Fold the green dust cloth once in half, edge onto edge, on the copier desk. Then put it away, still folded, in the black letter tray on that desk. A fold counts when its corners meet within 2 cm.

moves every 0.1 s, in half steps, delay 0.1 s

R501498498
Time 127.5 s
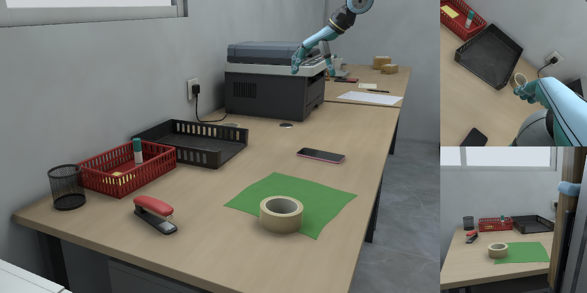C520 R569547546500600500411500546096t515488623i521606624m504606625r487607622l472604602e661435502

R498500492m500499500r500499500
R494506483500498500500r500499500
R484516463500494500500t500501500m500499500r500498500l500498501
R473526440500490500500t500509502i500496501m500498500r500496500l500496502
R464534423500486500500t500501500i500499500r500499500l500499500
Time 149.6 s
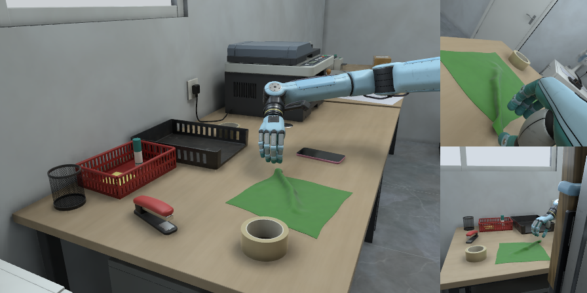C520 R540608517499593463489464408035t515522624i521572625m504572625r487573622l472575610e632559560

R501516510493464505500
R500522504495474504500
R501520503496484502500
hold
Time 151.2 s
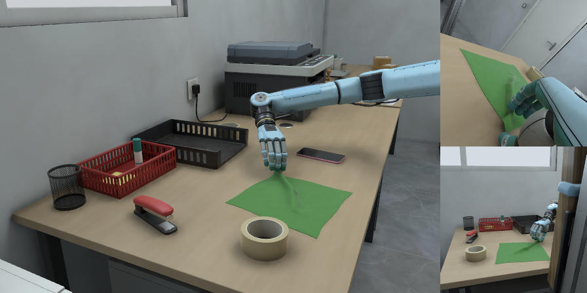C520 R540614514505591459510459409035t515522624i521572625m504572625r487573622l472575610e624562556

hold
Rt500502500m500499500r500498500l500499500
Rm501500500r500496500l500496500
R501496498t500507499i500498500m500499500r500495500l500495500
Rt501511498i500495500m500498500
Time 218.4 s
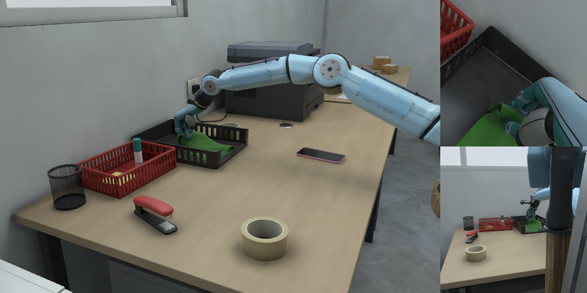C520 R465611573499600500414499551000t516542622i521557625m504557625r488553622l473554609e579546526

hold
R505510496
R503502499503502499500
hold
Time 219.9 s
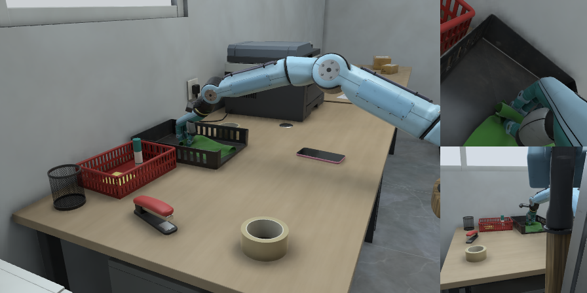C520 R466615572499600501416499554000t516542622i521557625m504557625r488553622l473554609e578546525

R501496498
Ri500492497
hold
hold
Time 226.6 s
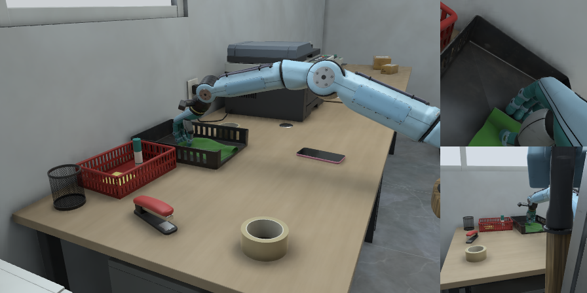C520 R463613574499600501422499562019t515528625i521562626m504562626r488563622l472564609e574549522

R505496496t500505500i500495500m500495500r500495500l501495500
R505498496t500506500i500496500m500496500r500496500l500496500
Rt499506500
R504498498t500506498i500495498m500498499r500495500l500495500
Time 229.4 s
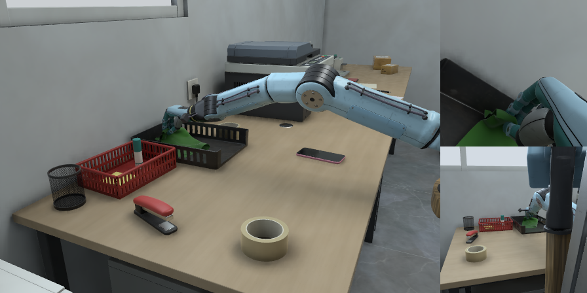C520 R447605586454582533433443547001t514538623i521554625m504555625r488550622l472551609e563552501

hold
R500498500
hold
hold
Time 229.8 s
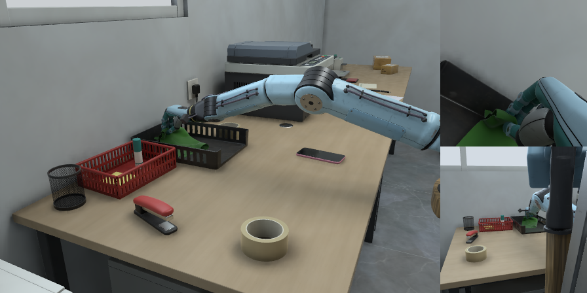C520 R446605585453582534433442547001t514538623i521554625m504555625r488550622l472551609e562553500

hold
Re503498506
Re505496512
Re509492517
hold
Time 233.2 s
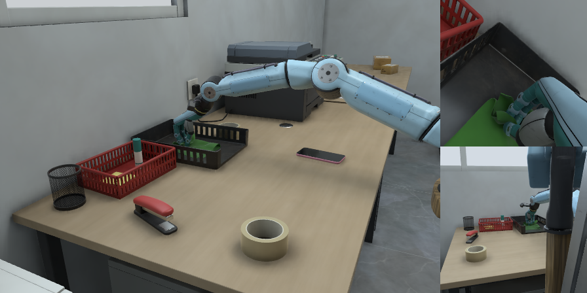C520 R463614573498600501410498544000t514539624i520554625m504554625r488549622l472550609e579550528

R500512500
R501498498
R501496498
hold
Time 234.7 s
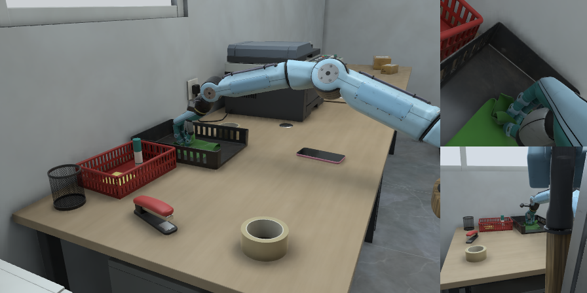C520 R463614573498600501411498545001t514538624i521553625m504554625r488550622l472551609e578550528

R500502500500502500500t501498500i500504500m500503500r500508500l500507500
Rt501495501i500508501m500507501r500508500l500508500
R500500500500504500500
Rt500495501i501510501m500509501r500506500l500507500
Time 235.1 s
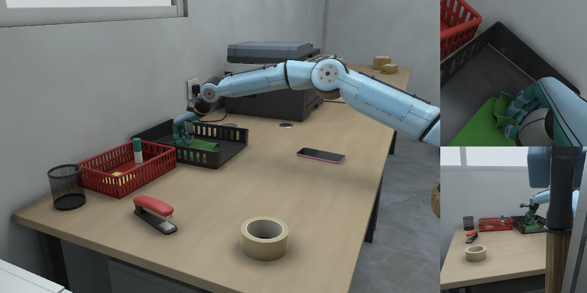C520 R463614573498600501411498546010t515534624i521558625m504560625r488560622l472561609e578550528

R501500498500504500500t500499500i501507501m500505501r500502500l500503500
Rt500496500i501510501m500507501r500504500l501505500
R499500497t500499500i500506501m500504501r500501500l501501500
R498500499501502498500t500495500i500509500m500507500r500505500l500504500
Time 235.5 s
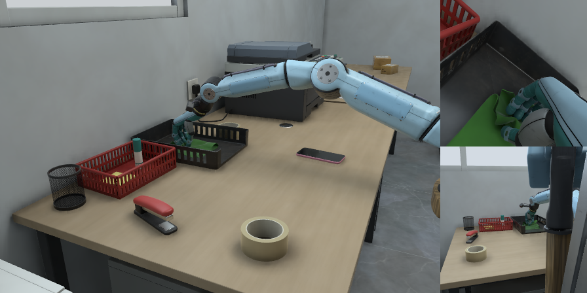C520 R463614573498600501412498548021t515530625i521566625m504566626r488564622l473566609e578550527

R498502499501504498500t500498500i500505500m500504500r500502500l500502500
Rt500495500i500508500m500506500r500505500l500505500
R501500498500504500500t500497500i500505500m500504500r500502500l500503500
R501500498t500494500i500508500m500507500r500505500l500506500
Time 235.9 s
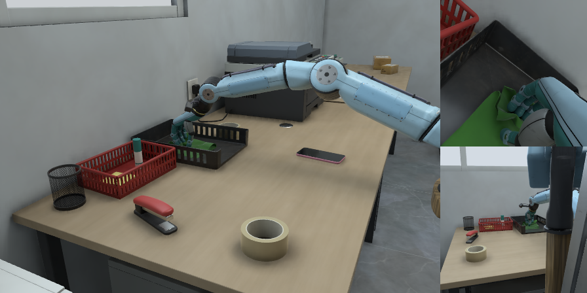C520 R463614573498600501413498549030t515526625i521572625m504571625r488568622l473570609e577550526

Rt500497500i500505500m500504500r500503500l500503500
R500500500500502500500t501495500i500507500m500506500r500505500l500505500
R500500500500504500500
Rt500494500i500507500m500507500r500506500l500506500
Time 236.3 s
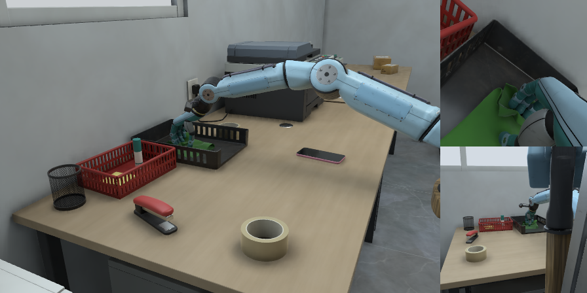C520 R463615573498600501414498550041t515521625i521578625m504577625r488573622l472575609e577550526

Rt500496500i500504501m500504500r500503500l500503500
R501500498500504500500t500494500i500506500m500506500r500506500l500505500
Rt500497500i500504500r500503500l500503500
R498500499t500494500i500506500m501506500r500506500l500506500
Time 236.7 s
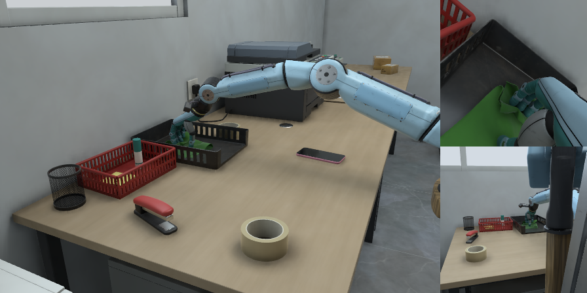C520 R462615573498600502415498552053t515515625i521583625m504583625r487579622l472581609e577550526

R500500500500502500500t500497500i500504500r500503500l500503500
R500500500498504499500t500494500i500506500m500506500r500505500l501504500
Rt500492500i499508500m500509500r500507500l501504500
Rt500490500i499512500m500512500r500510500l500509498
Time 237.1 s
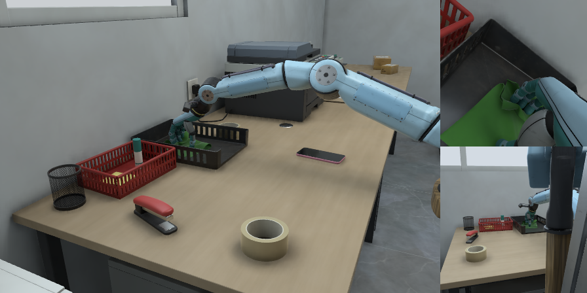C520 R462615573498600501415498553064t515510625i521589625m504589625r487585622l473586609e576550525

Rt500490500i499513499m500513500r500510500l499509497
Rt500493500m500510500
Ri500505499
R499498497t500501500i501501500r500500499l500501500
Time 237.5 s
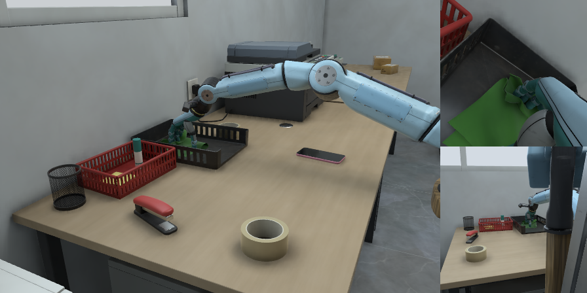C520 R462615573498600501416498554086t515500625i520602624m504601625r487594622l472595607e576551525

Rt501507501i501494502m500496501r500498499l501499501
Rt501512500i500490502m500494501
Rt501515500i500488502m500493501
hold
Ri500492500m500494500r500496500l500496501
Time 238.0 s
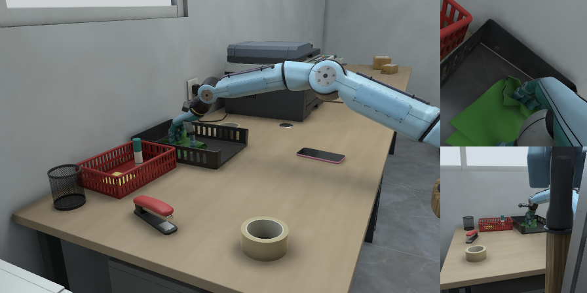C520 R462614573498600501416498554064t516515625i521592626m504595625r488592621l473594607e576551525

Rt500501500m500494500r500494500l500494502
Rr500493500l500494501
Rt499499500i500497500m500496500r500494501l500495501
Rt499498500l500496500
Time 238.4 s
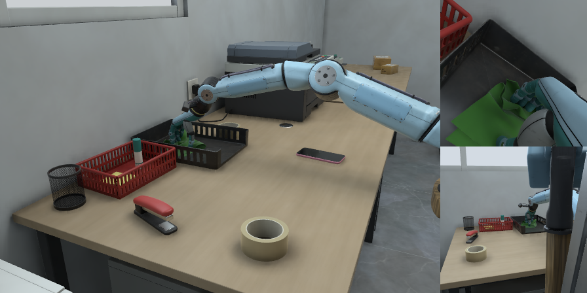C520 R462614573498600501416498554058t516516625i521588626m504590625r488586621l473587609e576551525

Rr500497500
Rt500498500
hold
R502498497t500498500
R502486497t500495500i500501500m500501500r500503500l500503500
R504472498t500494500i500500499m500499500r500505500l500504500
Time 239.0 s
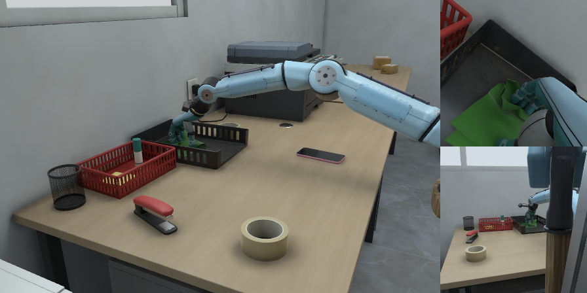C520 R462614573498600501416498554060t515513625i521587626m504589625r488582621l473584609e576551525

R504456500t500492500i500502500m500501500r500507500l500504500
R509444505
R519434516l500501500
R526430522l500502499
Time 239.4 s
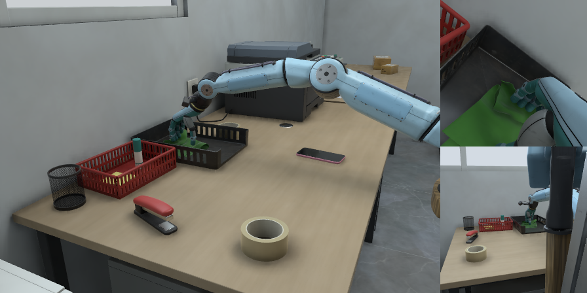C520 R463608574499600501416498554069t515505625i521589626m504589625r488589621l472589609e577548525

R526438522
R522454518
R513470510
R507484504
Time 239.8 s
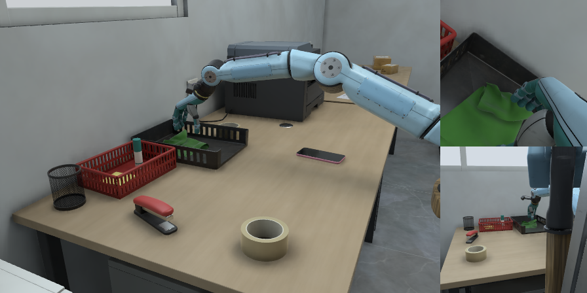C520 R466599577499600501416498554070t515504625i521589626m504589625r488589621l472591608e580544526

hold
hold
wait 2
R500502500t500498500i500501500m500499500r500499500l500498501
R497508501503498502500t500501500i500498500m500496500r500495500l500495501
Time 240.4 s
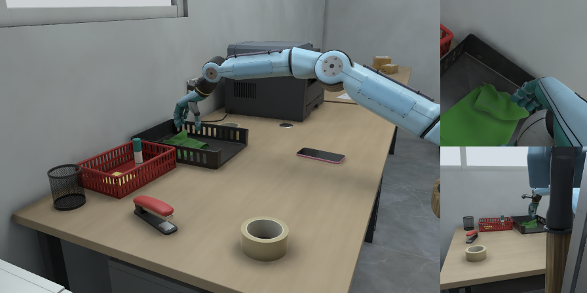C520 R467598578499600501416498554070t515504625i521589626m504589625r488589621l472591608e580544526

R493514500504496505500t500505500i500494500m500495500l500493501
R493514500503496506500t500509500i500491500m500494500r500494500l500494500
R492516502503496506500t500509500i500490500m500495500r500495500l500495500
R492516502505496507500t500509500i500491500m500494500r500494500l500495500
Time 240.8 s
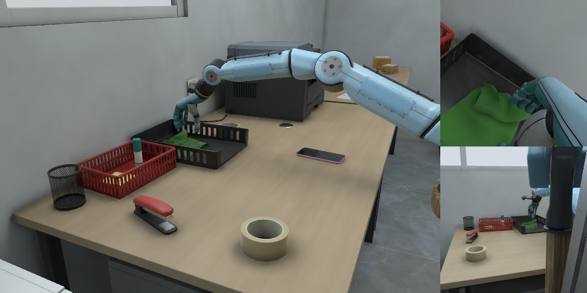C520 R466601578496600502415496552059t515510625i521583626m504584625r488584621l472583609e580545527

R492518502505496507500t500509500i500495500m500492500r500495500l500495500
R492518502505496507500t500509500i500495500m500494500r500494500l500494500
R490516501505496507500t500509500i500493500m500493500r500493500l500495500
R490516501505496507500t500504499m500494500l500494500
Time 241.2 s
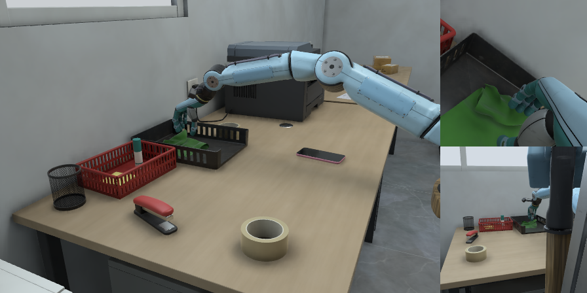C520 R464604579492600505414491550040t515520625i521575626m504576625r488577621l472577609e581545527

R493518500503496506500t500505499i500493499r500493500l500495500
R495520501503496506500t500505500i500494500m500495500l500495500
R496524500t500503500m500495500r500496500l500495500
R498526499t500503500m500495500r500496500
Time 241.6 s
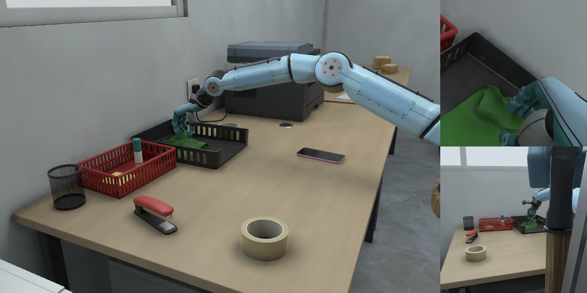C520 R462607579489599507413487548026t515527625i521566626m504569625r488569621l472570609e581546528

R498526499t500504499i500497499m500498500
R500524500t500501500i500500499m500499500r500499500
R501516498m500499500r500499500
hold
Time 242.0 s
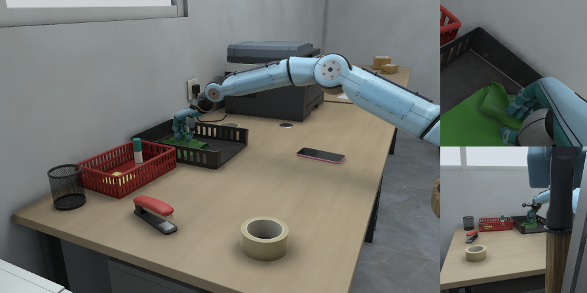C520 R462612579488599507413486547021t515529624i521564625m504566625r488566621l472568609e580547529

hold
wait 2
R501500498
R501504498
R501508498
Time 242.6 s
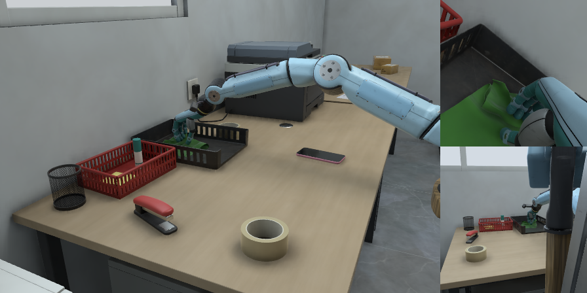C520 R462613579488599507413486547021t515529624i521565625m504565625r488565621l472568609e580548529

R501508498
R501508498
R501508498
R501510498
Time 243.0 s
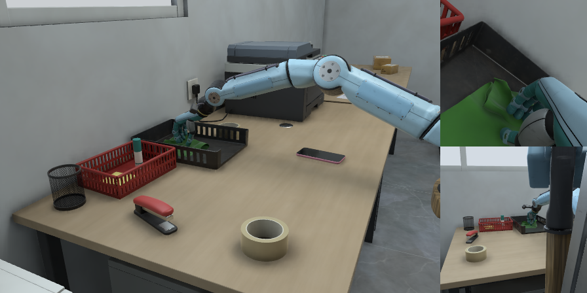C520 R462614579488599507413486547021t515529624i521565625m504565625r488565621l472568609e580548529

R501496498
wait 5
R502502501
R502504501
hold
R501504498
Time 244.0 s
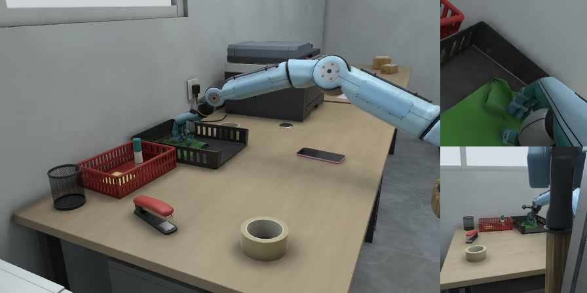C520 R462614579488599507413486547021t515529624i521565625m504565625r488565621l472568609e580548529

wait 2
R500506500498500496500
R500508500496500491500t500496500i500502500m500502500r500502500l500502500
R501508498496500491500m500503500r500503500
R504506498495500493500t500495501r500502500
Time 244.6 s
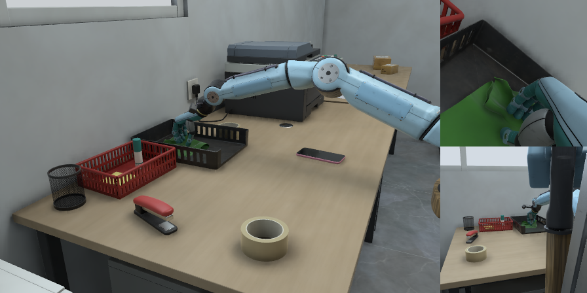C520 R462615579491599505413490548022t515529624i521566625m504566625r488567621l472569609e579551529

Rt500492501i500504501m500505500r500504500l500504500
R506506497498500496500r500502500l500502500
R506506497t500488501i501507500m499507500r500505500l500505500
R506506497499500497500t500490501i501503500m499503500r500501500l500501500
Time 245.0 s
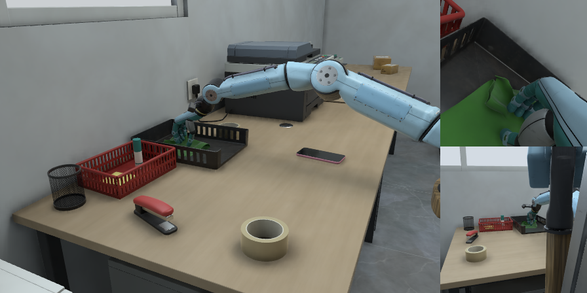C520 R463615579493600504412492548031t515526624i521571625m504572625r488571621l472573609e578551529

R506506497499500497500t500486501i501507500m499506500r500504500l500504500
R507506495498500496500r500501500l500502500
R507506495t500484500i500509500m500507500r500505500l500505500
R507506495i500505500r500502500l500502500
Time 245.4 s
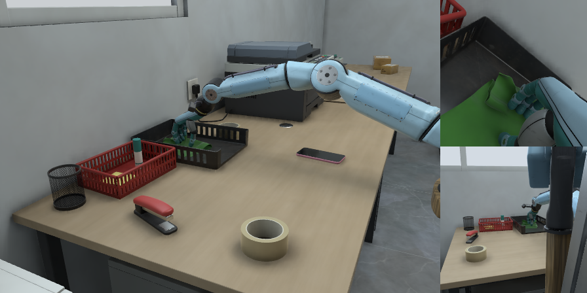C520 R463615578495600503412494548042t515519624i522576625m503576625r488574621l472576609e578551529

R507506495499500497500t500485500i499508500m501507501r500505500l500505500
R507506495t500487500r500505500l500504500
R506506497499500497500t501485500i499509500m501508501r500509500l500507500
R506506497m500506500r500508500
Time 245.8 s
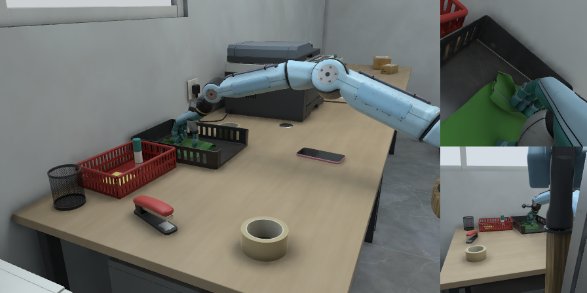C520 R464615578496600503412495548063t515507624i520585625m504584626r488582621l472583609e579550529

R506506497t501487499i500503500m500509500r500510500l501503500
R507506495499500497500t501489499i501501500m500509499r500506500l501506500
R507506495t501491499i501502500m500505500r500504500l501505500
R507504495t501493499i500504500r500504500l500505499
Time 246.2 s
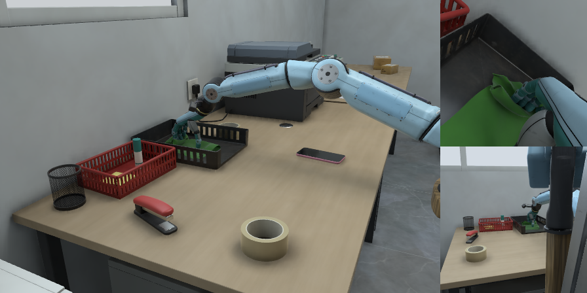C520 R465615577498600502412497548080t515495623i521588625m504592625r488589621l473589609e579550529

R506504497i500504500l500505498
R508502498500500500500t501497500i500505500m500502500r500505500l500506498
R508502498i500504500m500503500r500504500
R509502496498500499500t500500501i500504500m500503500l499506498
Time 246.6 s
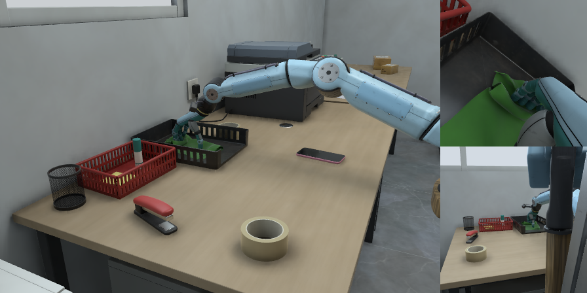C520 R466615577498600502412497548088t516491623i521593625m504595625r488594622l473593608e580549529

Rt500499500i500504500m499505500r500504500l499505498
R507502495t499501501r500503500
Rt499498500i500505500m499507500r500505500l500504498
R507502495t499501501i500502500m500504500r500502500l500502499
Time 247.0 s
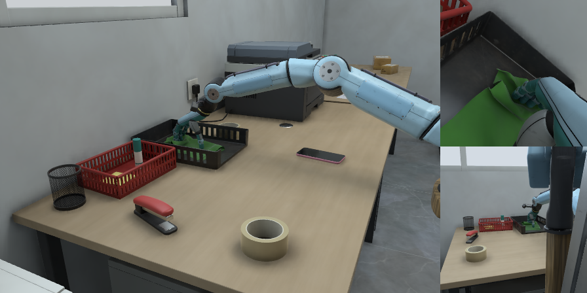C520 R467615576498600501412498548093t515491624i521598625m504600625r487598622l472598605e580548529

Rt500498499i500504500m500507500r500505500l500504498
R507502495t501500500i500502500m500504500r500503500l500502499
Rt500496499i500505499m500507500r500506500l500504498
R507502495i500504499m500506500l500503498
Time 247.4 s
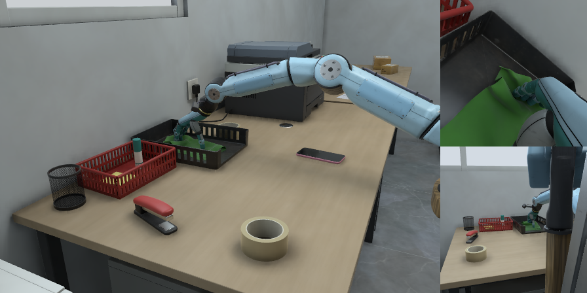C520 R468615576498600501412498548096t515488623i521604625m503608625r487605622l472602604e581547529

Rt501497499l500503498
Rm501502500r500501500
Rm501500500
Rt501501500m501498500
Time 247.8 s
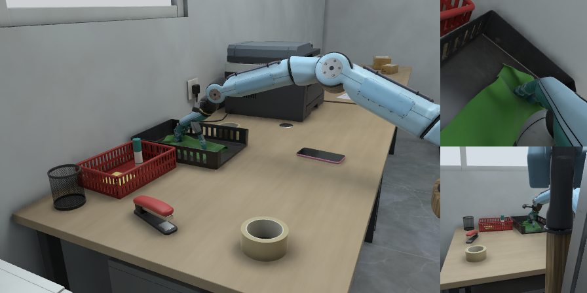C520 R468616576498600501412498548096t515487622i521606624m504610625r487607622l473602604e581546529

hold
Rt501502500m500497500
Rt501503501m500497501
Rt501503501m500496501
Rt501504501m500496501
Rt501505501
Rm500496500
Rt500503500
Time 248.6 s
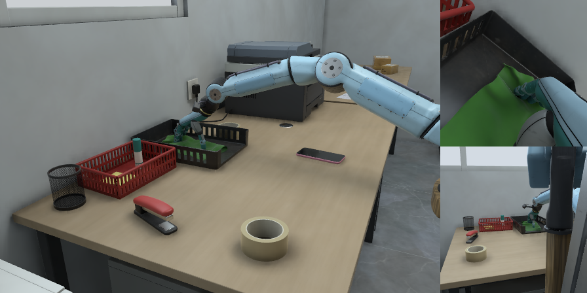C520 R468616576498600501412498548096t516491623i521606624m504606625r487607622l473602604e581546529

hold
hold
hold
Rt500502501m500499501
hold
Rt499502501
hold
Rt499501500m499500500
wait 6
Rm500501500
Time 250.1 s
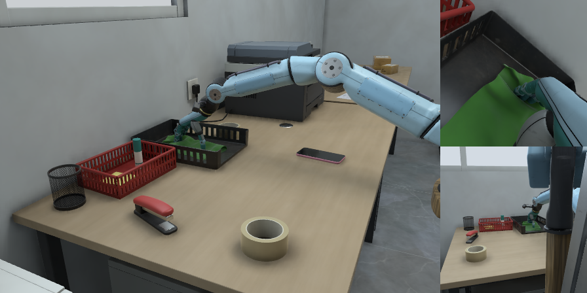C520 R468615576498600501412498548096t516491623i521606624m504607626r487607622l472603603e581546529

hold
hold
hold
Rm501500500
hold
Rt500501500
hold
Rm500500501
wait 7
Rm500499499
hold
hold
hold
hold
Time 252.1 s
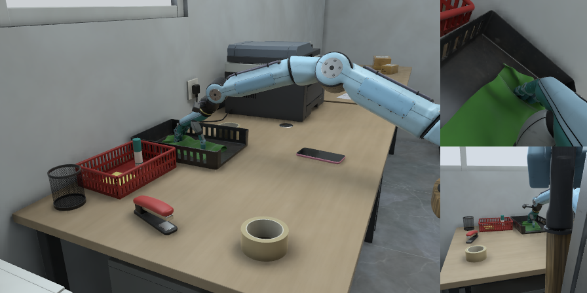C520 R468616576498600501412498548096t516491623i521606624m504607625r487607622l472603603e581546529

hold
R503492499t499506502i500496501m500495501r500496500l500498501
R503482499t499505501l500499501
R502470501t499502501i500499501m500497501r500499500l499501500
R499462502t500501501i500498500m500497500r500498500l499500500
R495460504500502500500t500498501m500498500
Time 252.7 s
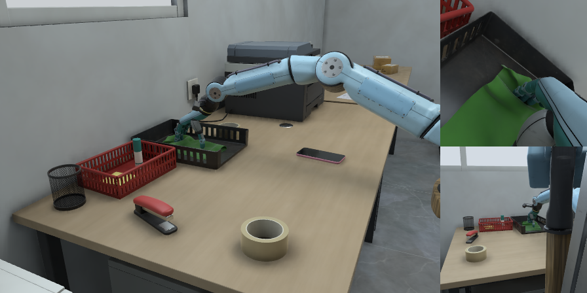C520 R468612576498600501412498548093t515495624i521603625m504602626r487604622l472602604e582545529

R493462505t500503501i500499501m500499500r500499500
R489468507500504500500t500503500i500501499m500497500r500497500l500498501
R487470511500506500500i500499499m500496500r500495500l500497501
R485472514500508500500t500502500m500496500l500496502
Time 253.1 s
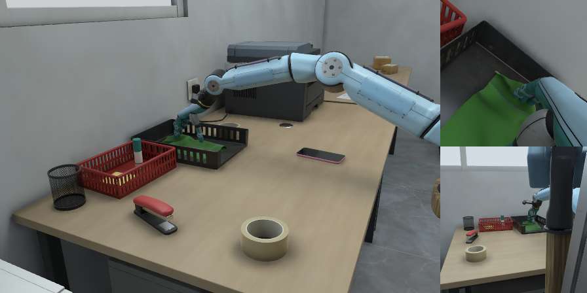C520 R466607577498600501413498550086t515498625i521599626m504598625r488599622l472597606e580547527

R486474515t500503500i500495500m500495500r500495500l500496502
R486476515501506498500t500504500m500495500r500495500l500497501
R488478512501506498500i500496500m500495500r500495500
Rt500503500i500496500m500495500r500495500
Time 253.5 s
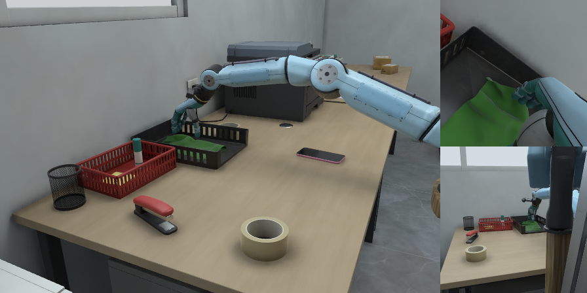C520 R464604580499600501415498552078t515501625i521594626m504593625r488594622l473592608e576552526

R498490503t500503500
Rt500499500i500501500m499500500
Rt500505500i500499500m500499500
Rt500499500i500500499
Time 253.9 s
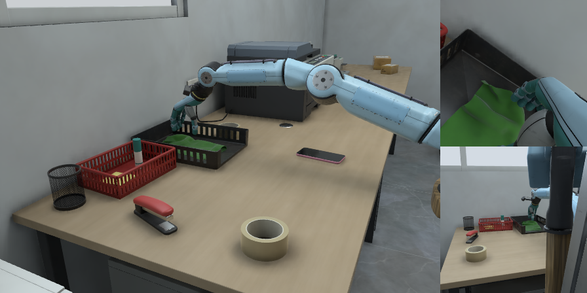C520 R463603580499600501416499554071t515504625i521591625m504589625r488590622l473591608e574554525

Rt500500499i500501500m500499500
R499498497t500499500i500501500
R496502495500502500500i500498500
R488508488500504500500t500505501i500495500m500498500r500498500l500499501
R474520480500510500500t500501500i500499500m500499500r500499500
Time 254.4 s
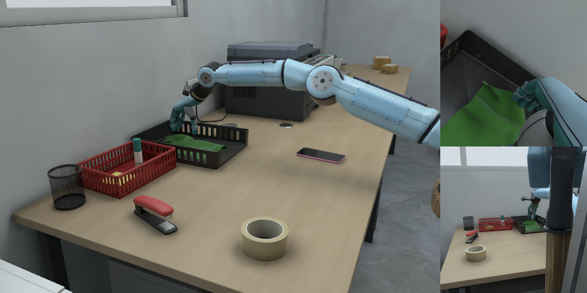C520 R463603580499600501416499554070t515504625i521590625m504589626r488590622l473592608e574555524

R465526473500514500500t500502500i500498500m500499500r500499500
R468524475500512500500t500502500i500498500m500499500
Rt500499500i500499500
Rt500500499i500499500r500499500l500501500
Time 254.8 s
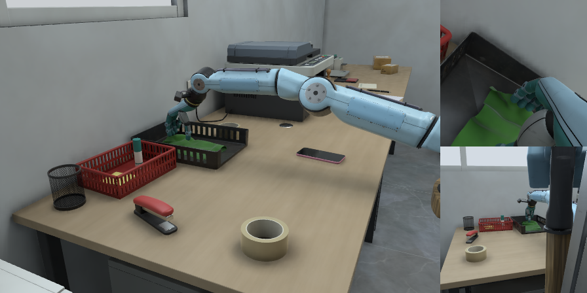C520 R458607577500600501420499560066t515506625i521588625m504587626r488589622l473589609e568563520

R491508492500504500500t500505500i500497500m500498500
R484522484500508500500t500499500i501500500m500499500e466570471
R482532480500508500500t500499500i501500500r500499500e469570470
R487530486t500498500i500501500e484536484
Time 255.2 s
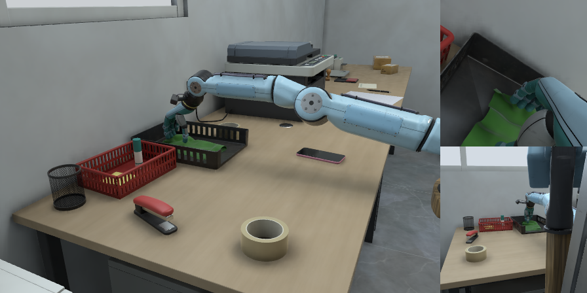C520 R455610575500600501422499562065t515507625i522587625m504586626r488588622l473590609e564571516

R495522493
hold
hold
R503500499
